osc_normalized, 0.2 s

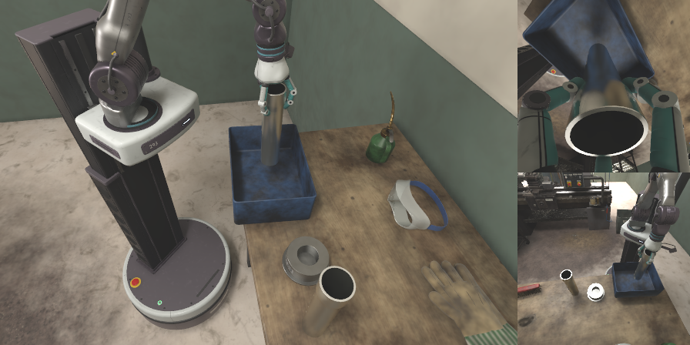R 356 195 290, 8 5 -100, 90 -44 5, 45, tips 0 -30 122, 25 14 122, -24 14 122. Camera 658 -337 724, -35 56 -75, 83 56 3

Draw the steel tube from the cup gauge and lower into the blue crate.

[0.006, 0.000, -0.222, 0.001, 0.015, 0.005, 0.50, 0.000, 0.000, 0.000, 0.000, 0.000, 0.000, 0.000, 0.000, 0.000]
